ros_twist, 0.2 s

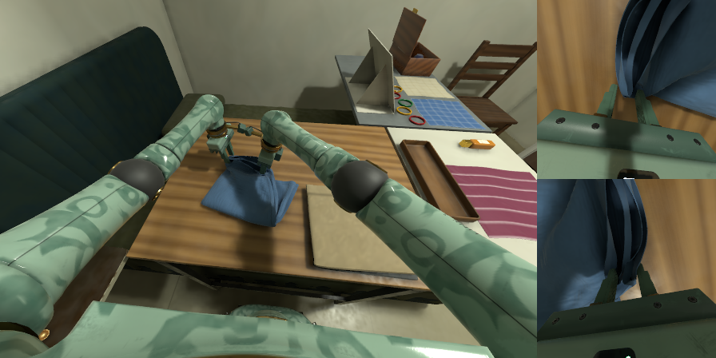R 604 65 812, 8 20 -98, 99 -16 5, 33. L 643 209 817, 5 -11 -99, -98 18 -7, 33. Base. Camera 157 7 1325, 61 6 -79, 9 -100 0

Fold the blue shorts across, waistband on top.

right_twist: {linear: {x: 0.000, y: 0.000, z: 0.000}, angular: {x: 0.00, y: 0.00, z: 0.00}}
right_gripper: {position: 0.033}
left_twist: {linear: {x: 0.000, y: 0.000, z: 0.000}, angular: {x: 0.00, y: 0.00, z: 0.00}}
left_gripper: {position: 0.033}
cmd_vel: {linear: {x: 0.000, y: 0.000}, angular: {z: 0.00}}
